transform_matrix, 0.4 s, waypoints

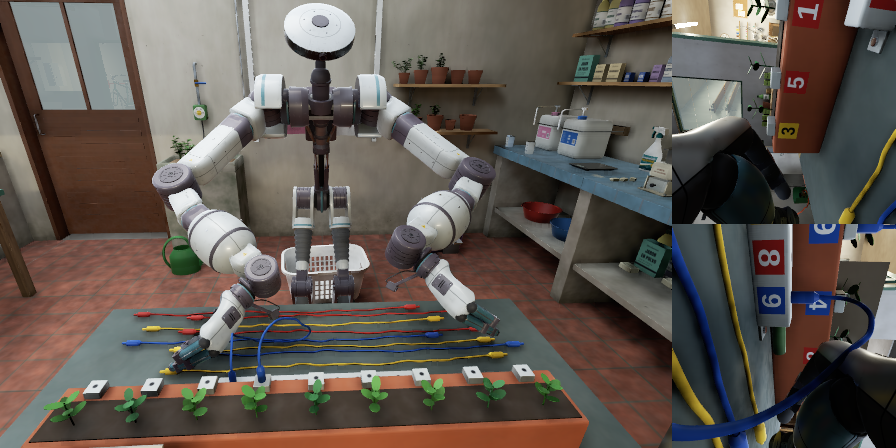R 866 -325 41, 10 -85 -52, 99 3 14, 3, tips 21 41 153, 24 75 154, 8 54 93. L 858 360 100, 7 80 -60, -99 -3 -16, 2, tips 21 -42 153, 24 -75 155, 9 -54 93. Base. Camera 1457 -14 602, -92 5 -39, 5 100 0
right matrix: 0.104 0.989 0.104 0.866 0.534 0.032 -0.845 -0.325 -0.839 0.144 -0.525 0.041; gripper: 0.003; thumb: 0.021 0.041 0.153; index: 0.024 0.075 0.154; middle: 0.008 0.054 0.093
left matrix: 0.147 -0.987 0.069 0.858 -0.601 -0.034 0.798 0.360 -0.785 -0.159 -0.598 0.100; gripper: 0.002; thumb: 0.021 -0.042 0.153; index: 0.024 -0.075 0.155; middle: 0.009 -0.054 0.093
base: 0.000 0.000 0.000

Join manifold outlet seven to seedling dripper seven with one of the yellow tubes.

right matrix: 0.101 0.990 0.102 0.865 0.537 0.032 -0.843 -0.325 -0.838 0.140 -0.528 0.040; thumb: 0.022 0.042 0.153
left matrix: 0.122 -0.989 0.080 0.852 -0.534 0.003 0.846 0.376 -0.837 -0.146 -0.528 0.041; index: 0.024 -0.074 0.155
